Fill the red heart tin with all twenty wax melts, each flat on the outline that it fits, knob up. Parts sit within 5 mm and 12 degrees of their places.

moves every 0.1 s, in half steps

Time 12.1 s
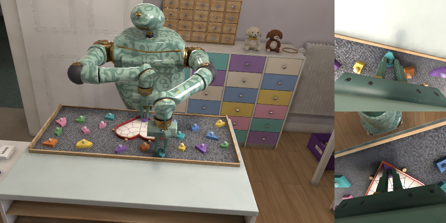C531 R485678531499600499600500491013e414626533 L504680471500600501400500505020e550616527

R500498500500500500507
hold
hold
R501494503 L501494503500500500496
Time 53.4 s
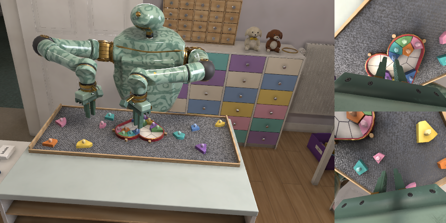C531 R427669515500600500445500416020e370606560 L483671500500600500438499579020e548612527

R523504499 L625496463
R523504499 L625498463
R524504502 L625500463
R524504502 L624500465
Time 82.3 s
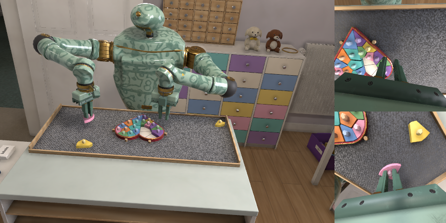C531 R427668511499600500437499422013e373604557 L510670520499600501596501471020e580633533

R621496477498554499500e597462438 L621500530501496498500
R620498476498554499500e605464445 L621500530501496498500
R619500478498554499500 L621502530501496498500
R620502479499554497500 L621502530501496498500
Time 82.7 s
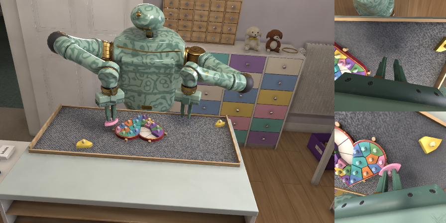C531 R453668506498600500412499453013e395597545 L535670525499600501597501474020e602633549

R620502479499554497500 L621502530501496498500
R619504478498554499500 L621504530501496498500
R620504476498554499500 L621506530501496498500
R617504477498554499500e613520484 L617506530501496498500
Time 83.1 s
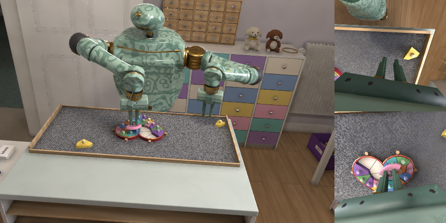C531 R478668500498600500400498491013e420595539 L561671530499600501597501477020e619632572

R595504483499544497500 L594508526501496498500
R567506487499530497500e560534492 L568508518
R533504491498516499500e532526493 L534506508
R511500497 L510502503
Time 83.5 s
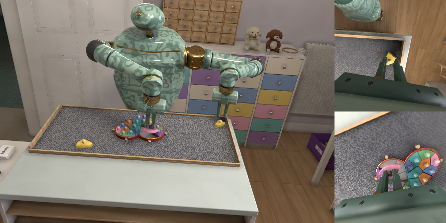C531 R493670497499600500401499515013e435601536 L576673533499600501598501479020e624628587

hold
L499498502
R500502500498500499500 L500500500
R499514502486500501500 L497512494
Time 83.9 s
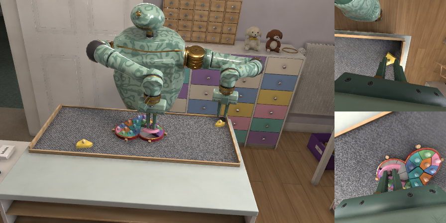C531 R493670497499600499401499516013e434601536 L576673533499600501598501479020e624628587

R498526503472500505500 L494524487
R498522503477498503500 L494528487
R499512502490500501500 L499524490
R501504503 L499514495
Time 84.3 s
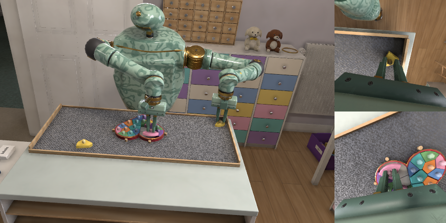C531 R493674497497599485401499515013e433599537 L575679531499600501598501479020e623630585

R501502505500500500500
R500502504
R499504502503500499500
R499510497517500498500
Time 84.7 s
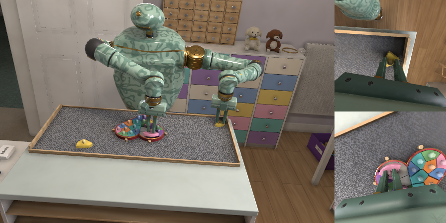C531 R493675498497599485401499515013e433599537 L575679531499600501598501479020e623630585

R500514496530500496500
R503514495523500497500
R506510494
hold
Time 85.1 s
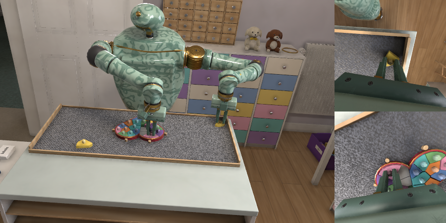C531 R494678496499600500401499515013e436606535 L575679530500600501598501479020e623630585

hold
hold
hold
R500498500
hold
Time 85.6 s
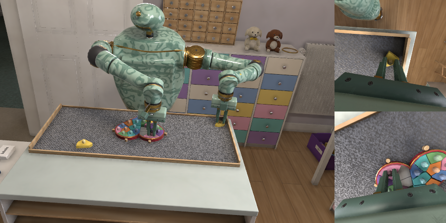C531 R494678496499600499401499515013e436606535 L575679531499600501598501479020e623630585

R500500500501500498510 L499500502500500500489
R499500502501500498507
R499498502500500500500
hold
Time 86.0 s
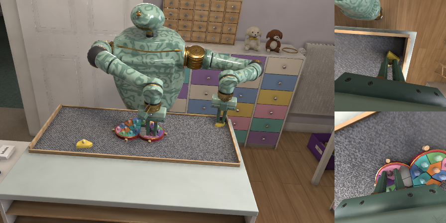C531 R494678496499600500401499515020e436606535 L575679531500600501598501479013e623630585

R500484500 L500484500
R500460500 L500456500
R489454499 L487444499499490502500
R473472494500496500500 L464456495499474502500
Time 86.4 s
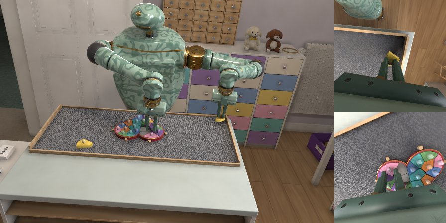C531 R493671496499600500401499515020e435603536 L573671530499600500599501484013e623629584

R449490485500492500500 L433474485500454500500
R426496476500490500500 L402486474500434500500
R412496473500488500500 L385492471500420500500
R407496473500488500500 L380492473500416500500
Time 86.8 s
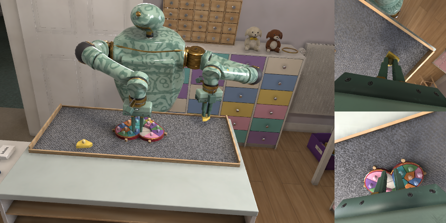C531 R477670491499600499400499507020e423603535 L552668526500600501595500533013e615631565

R409496474500488500500 L380494473499416502500
R411498475500488500500e439504507 L380496473499416502500
R411500475499488502500e445504508 L380498473499414502500
R409500474499486502500e447508509 L380498473499414502500
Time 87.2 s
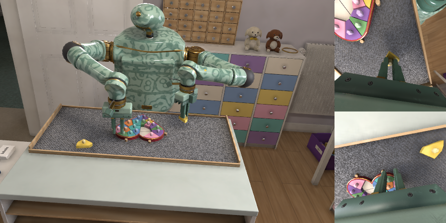C531 R457670486499600499400499498020e410604537 L527668520501600501558499581013e598625544

R409502474500486500500 L380500473499416502500
R409502474500488500500 L381504474499416502500
R409504474500488500500 L381506474499414502500
R412506473500488500500 L381506471498414503500
